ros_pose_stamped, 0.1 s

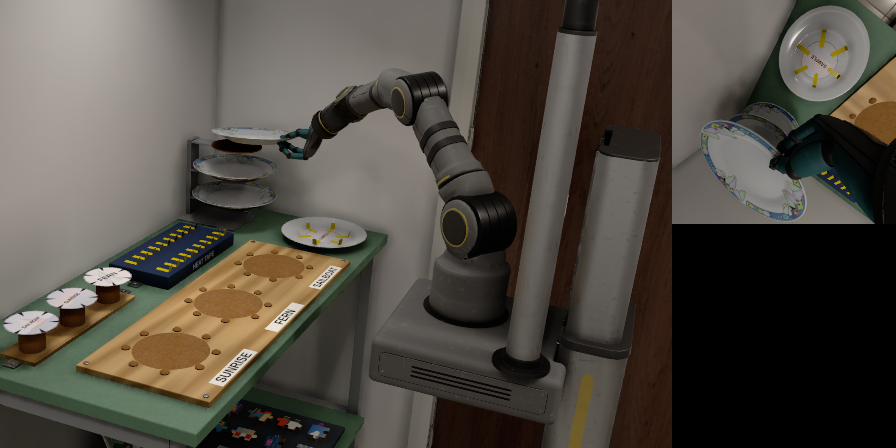R 587 -404 220, 97 -21 -8, -8 2 -100, 0, tips 13 33 104, 17 44 105, 2 44 105. Base. Camera -153 1400 731, 30 -89 -34, -94 -34 8
pose: {position: {x: 0.5866, y: -0.4040, z: 0.2202}, orientation: {x: -0.460, y: 0.571, z: -0.530, w: 0.425}}
gripper: {position: 0.0000}
thumb: {thumb_x: 0.0134, thumb_y: 0.0332, thumb_z: 0.1043}
index: {index_x: 0.0175, index_y: 0.0438, index_z: 0.1047}
middle: {middle_x: 0.0025, middle_y: 0.0438, middle_z: 0.1052}
base: {forward: 0.0000, left: 0.0000, turn_left: 0.000}

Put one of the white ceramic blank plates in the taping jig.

pose: {position: {x: 0.5275, y: -0.3793, z: 0.2193}, orientation: {x: -0.462, y: 0.566, z: -0.528, w: 0.433}}
thumb: {thumb_x: 0.0169, thumb_y: 0.0633, thumb_z: 0.0875}
index: {index_x: 0.0157, index_y: 0.0260, index_z: 0.0952}
middle: {middle_x: 0.0044, middle_y: 0.0320, middle_z: 0.0984}
